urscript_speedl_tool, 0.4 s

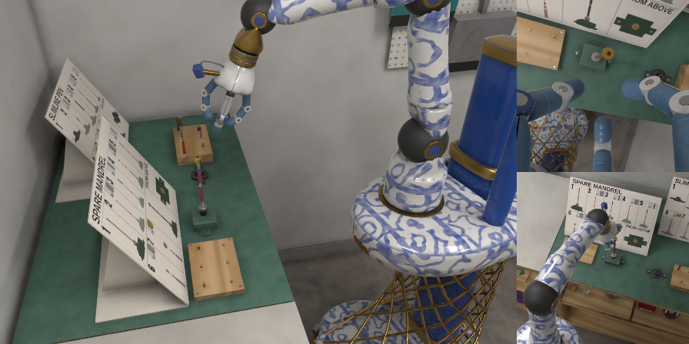R -97 500 946, -37 93 0, 4 1 100, 40, tips 0 -28 146, 24 14 146, -24 14 146. Camera 797, -1 56 83, 100 2 0

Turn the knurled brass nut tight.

speedl(in_tool([-0.002, 0.000, -0.005, -0.01, 0.02, -0.04]), a=5)
rq_move(184)
set_thumb([0.000, 0.000, 0.000])
set_index([0.000, 0.000, 0.000])
set_middle([0.000, 0.000, 0.000])
